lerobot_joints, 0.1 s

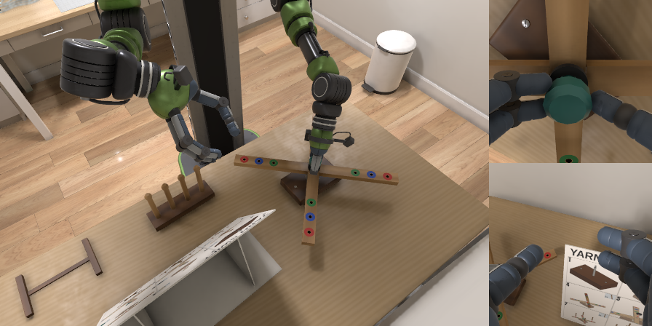R joints 10 21 98 68 -105 49, 663 -139 441, 64 51 -57, 62 -79 0, 47, tips 0 -33 146, 12 31 146, -12 32 147. L joints -4 6 75 27 -48 137, 548 148 94, 0 -1 -100, 82 -57 0, 28, tips 0 23 129, 12 -22 131, -12 -23 130. Torso joints 816. Base. Camera 1039 -211 874, -58 17 -80, 33 94 -4
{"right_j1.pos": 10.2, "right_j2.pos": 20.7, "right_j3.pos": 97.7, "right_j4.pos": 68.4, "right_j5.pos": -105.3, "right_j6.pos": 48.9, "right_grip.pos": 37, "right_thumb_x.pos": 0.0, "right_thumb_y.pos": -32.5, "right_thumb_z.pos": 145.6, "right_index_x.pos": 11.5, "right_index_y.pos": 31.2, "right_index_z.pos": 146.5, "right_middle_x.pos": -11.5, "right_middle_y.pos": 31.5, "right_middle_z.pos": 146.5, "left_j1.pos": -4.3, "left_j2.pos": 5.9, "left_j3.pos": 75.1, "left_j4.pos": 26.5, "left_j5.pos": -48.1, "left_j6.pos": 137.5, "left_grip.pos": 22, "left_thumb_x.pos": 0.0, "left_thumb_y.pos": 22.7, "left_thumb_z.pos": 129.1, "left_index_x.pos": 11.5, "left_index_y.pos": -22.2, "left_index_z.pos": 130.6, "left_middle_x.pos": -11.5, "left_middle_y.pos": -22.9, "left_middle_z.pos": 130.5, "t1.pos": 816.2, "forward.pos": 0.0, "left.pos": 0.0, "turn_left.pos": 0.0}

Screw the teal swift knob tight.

{"right_j1.pos": 10.3, "right_j2.pos": 20.7, "right_j3.pos": 97.7, "right_j4.pos": 68.4, "right_j5.pos": -105.3, "right_j6.pos": 48.9, "right_grip.pos": 37, "right_thumb_x.pos": 0.0, "right_thumb_y.pos": -32.5, "right_thumb_z.pos": 145.7, "right_index_x.pos": 11.5, "right_index_y.pos": 30.9, "right_index_z.pos": 146.4, "right_middle_x.pos": -11.5, "right_middle_y.pos": 31.6, "right_middle_z.pos": 146.4, "left_j1.pos": -3.9, "left_j2.pos": 6.3, "left_j3.pos": 74.7, "left_j4.pos": 28.9, "left_j5.pos": -50.0, "left_j6.pos": 132.9, "left_grip.pos": 10, "left_thumb_x.pos": 0.0, "left_thumb_y.pos": 11.6, "left_thumb_z.pos": 124.1, "left_index_x.pos": 11.5, "left_index_y.pos": -12.2, "left_index_z.pos": 126.6, "left_middle_x.pos": -11.5, "left_middle_y.pos": -13.9, "left_middle_z.pos": 126.5, "t1.pos": 816.2, "forward.pos": 0.1, "left.pos": -0.2, "turn_left.pos": 0.0}
